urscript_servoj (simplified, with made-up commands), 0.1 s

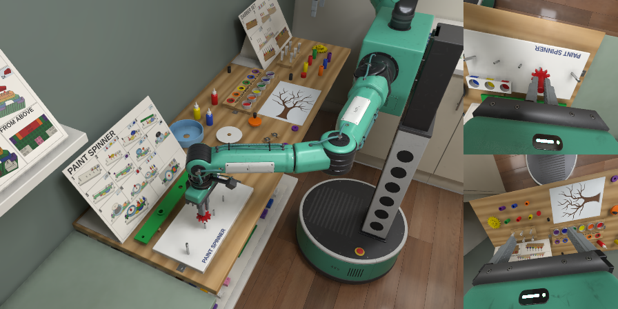R joints 117 49 -80 121 -58 105 -102, 408 -191 359, 0 0 -100, 0 100 0, 110. L joints 67 91 -68 64 91 -90 -27, 410 837 121, 0 0 -100, 0 100 0, 13. Torso joints 682. Base. Camera -9 1470 1050, 33 -65 -68, -89 -45 0
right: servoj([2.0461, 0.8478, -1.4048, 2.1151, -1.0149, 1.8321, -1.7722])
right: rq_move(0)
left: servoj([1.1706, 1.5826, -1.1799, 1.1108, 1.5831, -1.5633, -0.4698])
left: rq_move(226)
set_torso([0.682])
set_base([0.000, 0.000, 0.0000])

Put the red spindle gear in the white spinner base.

left: servoj([1.1586, 1.5884, -1.1887, 1.1190, 1.5961, -1.5390, -0.4673])
left: rq_move(255)
set_base([0.000, 0.000, 0.0004])
